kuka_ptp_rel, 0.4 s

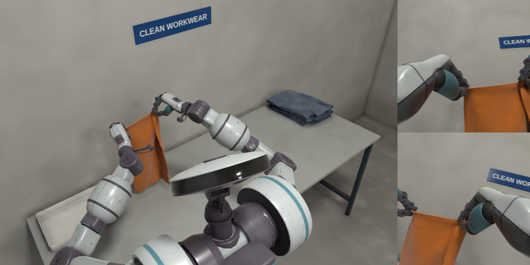R joints 60 46 -29 103 40 -40 38, 855 -240 1312, 65 39 -66, 71 1 71, 2, tips 18 44 153, 31 62 155, 6 72 156. L joints 68 25 -58 103 154 56 -80, 854 -50 1289, 84 -39 -38, -51 -31 -80, 0, tips 20 -48 153, 31 -62 155, 7 -60 154. Torso joints 550. Base. Camera -426 368 2176, 68 -45 -58, -58 -81 -4

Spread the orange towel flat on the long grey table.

R: PTP_REL {A1 1.80, A2 -0.96, A3 -1.13, A4 -3.67, A5 1.69, A6 1.48, A7 -2.38}
R: GRIP(0.0)
L: PTP_REL {A1 2.59, A2 -0.59, A3 -0.76, A4 -3.05, A5 -0.21, A6 -2.41, A7 -1.75}
